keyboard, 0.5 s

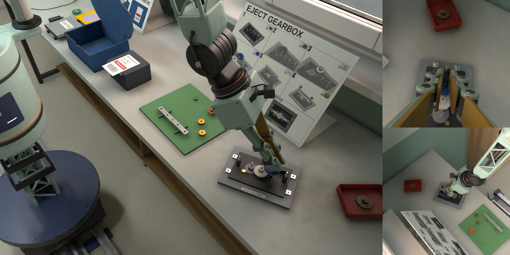R 215 668 520, 51 83 -24, -42 0 -91, 11. Camera 757, 0 72 69, 100 0 0

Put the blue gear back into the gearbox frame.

> f8 x4
